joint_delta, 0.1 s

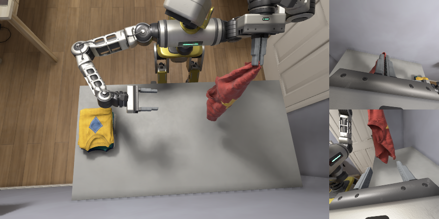R joints 68 79 -58 109 -18 63 -72, 384 -188 1116, 2 98 -18, 100 -3 0, 69. L joints 158 29 -88 87 -84 94 58, 387 110 1427, 88 -2 -47, -3 -100 0, 4. Torso joints 361. Base. Camera 639 -195 1902, -26 6 -96, 8 100 4

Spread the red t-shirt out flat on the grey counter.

L500500500500500500501499 B500500500
